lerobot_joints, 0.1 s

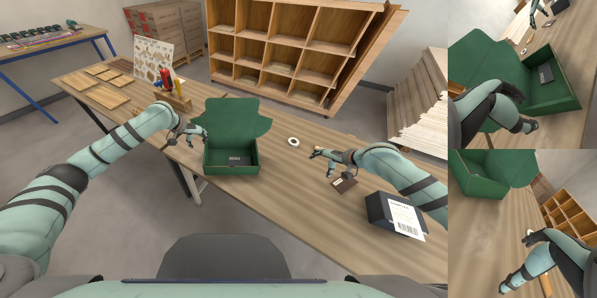R joints 2 68 -9 110 80 -60 20, 416 -390 93, 0 1 -100, 94 33 0, 81, tips 13 -8 104, 18 87 105, 3 87 106. L joints 48 43 -42 96 91 -77 10, 499 108 137, 0 0 -100, -50 87 0, 44, tips 12 -11 105, 17 -67 105, 4 -68 105. Torso joints 336. Base. Head 0 49. Camera 92 -1 610, 62 0 -78, 0 -100 0
{"right_j1.pos": 1.8, "right_j2.pos": 68.3, "right_j3.pos": -9.0, "right_j4.pos": 110.0, "right_j5.pos": 80.3, "right_j6.pos": -60.3, "right_j7.pos": 20.3, "right_grip.pos": 100, "right_thumb_x.pos": 12.8, "right_thumb_y.pos": -8.0, "right_thumb_z.pos": 104.0, "right_index_x.pos": 18.0, "right_index_y.pos": 86.6, "right_index_z.pos": 104.9, "right_middle_x.pos": 3.2, "right_middle_y.pos": 86.8, "right_middle_z.pos": 105.7, "left_j1.pos": 48.3, "left_j2.pos": 42.7, "left_j3.pos": -41.7, "left_j4.pos": 96.2, "left_j5.pos": 91.3, "left_j6.pos": -76.7, "left_j7.pos": 9.7, "left_grip.pos": 54, "left_thumb_x.pos": 12.1, "left_thumb_y.pos": -11.3, "left_thumb_z.pos": 104.6, "left_index_x.pos": 17.4, "left_index_y.pos": -67.1, "left_index_z.pos": 105.2, "left_middle_x.pos": 3.5, "left_middle_y.pos": -67.8, "left_middle_z.pos": 105.5, "t1.pos": 335.6, "forward.pos": 0.0, "left.pos": 0.0, "turn_left.pos": 0.0, "pan.pos": 0.1, "tilt.pos": 48.9}

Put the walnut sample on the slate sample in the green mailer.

{"right_j1.pos": -3.7, "right_j2.pos": 70.8, "right_j3.pos": -4.0, "right_j4.pos": 103.0, "right_j5.pos": 91.7, "right_j6.pos": -56.6, "right_j7.pos": 2.2, "right_grip.pos": 100, "right_thumb_x.pos": 12.8, "right_thumb_y.pos": -7.9, "right_thumb_z.pos": 104.1, "right_index_x.pos": 17.9, "right_index_y.pos": 86.5, "right_index_z.pos": 105.0, "right_middle_x.pos": 3.2, "right_middle_y.pos": 87.0, "right_middle_z.pos": 105.7, "left_j1.pos": 48.3, "left_j2.pos": 42.6, "left_j3.pos": -41.7, "left_j4.pos": 96.1, "left_j5.pos": 91.2, "left_j6.pos": -76.6, "left_j7.pos": 9.6, "left_grip.pos": 54, "left_thumb_x.pos": 12.2, "left_thumb_y.pos": -11.3, "left_thumb_z.pos": 104.6, "left_index_x.pos": 17.4, "left_index_y.pos": -67.4, "left_index_z.pos": 105.3, "left_middle_x.pos": 3.5, "left_middle_y.pos": -67.7, "left_middle_z.pos": 105.5, "t1.pos": 336.3, "forward.pos": 0.1, "left.pos": 0.1, "turn_left.pos": 0.0, "pan.pos": 0.1, "tilt.pos": 48.9}
